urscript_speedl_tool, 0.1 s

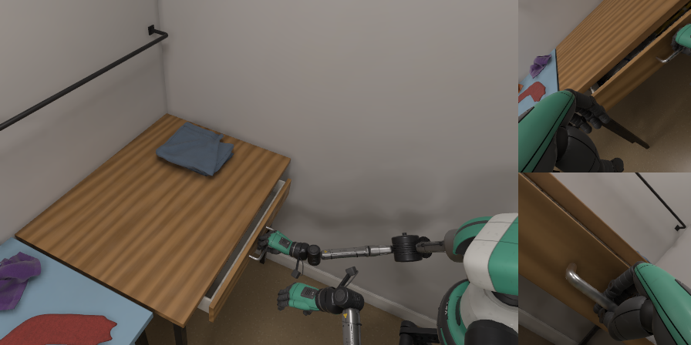R 115 1215 881, -57 76 31, -70 -65 30, 0, tips 13 48 120, 21 49 124, 4 50 122, -12 46 120, -27 52 108. L 202 1023 542, -8 100 5, 86 9 -51, 50, tips 15 -14 125, 21 -79 125, 4 -79 126, -13 -79 122, -27 -82 109. Base. Camera 1952, 6 67 74, 100 -9 0

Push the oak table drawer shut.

speedl(in_tool([0.001, 0.017, 0.015, 0.00, 0.00, 0.00]), a=5) # right
rq_move(255) # right
set_thumb([0.000, 0.000, 0.000]) # right
set_index([0.000, 0.000, 0.000]) # right
set_middle([0.000, 0.000, 0.000]) # right
set_ring([0.000, 0.000, 0.000]) # right
set_little([0.000, 0.000, 0.000]) # right
speedl(in_tool([0.000, 0.000, 0.000, 0.00, 0.00, 0.00]), a=5) # left
rq_move(122) # left
set_thumb([0.000, 0.000, 0.000]) # left
set_index([0.000, 0.000, 0.000]) # left
set_middle([0.000, 0.000, 0.000]) # left
set_ring([0.000, 0.000, 0.000]) # left
set_little([0.000, 0.000, 0.000]) # left
set_base([0.000, 0.000, 0.00])
